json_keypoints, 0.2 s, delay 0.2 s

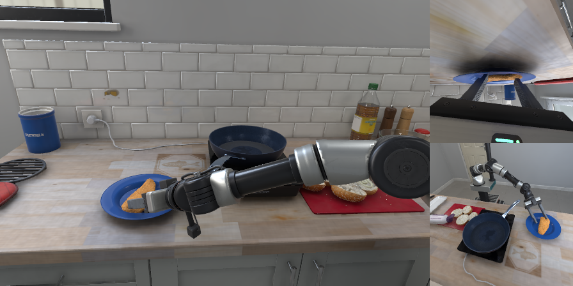R 498 747 29, 65 56 -51, -57 81 17, 75. Camera -166 616 487, 92 -8 -39, -8 -100 2
{"arm": {"points": [419.6, 679.5, 90.0, 525.0, 708.8, 21.5, 471.0, 785.5, 37.2]}}

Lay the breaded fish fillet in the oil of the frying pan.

{"arm": {"points": [412.7, 682.5, 104.4, 514.9, 714.6, 39.3, 477.2, 775.1, 50.0]}}
